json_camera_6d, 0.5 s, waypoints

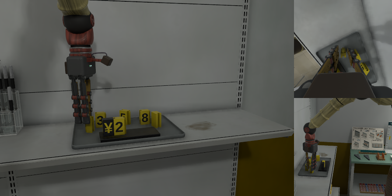R -189 52 720, 1 98 20, 17 -20 96, 32. Base. Camera 255, -1 -98 -21
{"arm": {"position": [-0.189, 0.052, 0.720], "rotation": [-0.985, -0.022, 0.169, 0.170, -0.204, 0.964], "gripper": 0.032}, "base": [0.000, 0.000, 0.000]}

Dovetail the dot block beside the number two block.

{"arm": {"position": [-0.189, 0.053, 0.721], "rotation": [-0.985, -0.022, 0.169, 0.170, -0.204, 0.964], "gripper": 0.017}, "base": [0.000, 0.000, 0.000]}
